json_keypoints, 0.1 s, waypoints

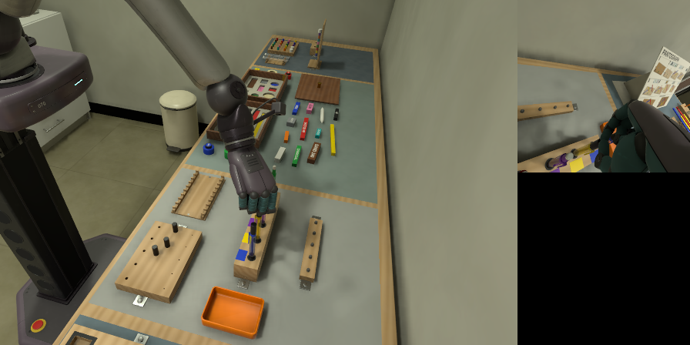R 660 -78 152, 0 0 -100, 70 -72 0, 0, tips 17 40 106, 19 51 108, 6 44 69, -10 41 62, -22 40 56. Base. Camera 752 -544 649, -16 75 -64, 97 25 5
{"arm": {"points": [659.8, -78.6, 272.4, 653.2, -71.2, 152.4, 667.1, -85.6, 152.4], "thumb": [17.4, 39.6, 106.2], "index": [19.3, 50.5, 107.5], "middle": [6.1, 43.8, 69.1], "ring": [-9.9, 40.8, 61.5], "little": [-21.6, 40.0, 55.6]}, "base": [0.0, 0.0, 0.000]}

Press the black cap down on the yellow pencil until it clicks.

{"arm": {"points": [657.5, -76.5, 257.1, 651.1, -70.1, 137.0, 665.6, -85.2, 137.3], "thumb": [17.6, 42.1, 104.9], "index": [19.5, 48.1, 106.5], "middle": [6.0, 43.7, 69.1], "ring": [-9.9, 41.1, 61.5], "little": [-21.4, 40.0, 55.3]}, "base": [0.0, -0.5, 0.000]}
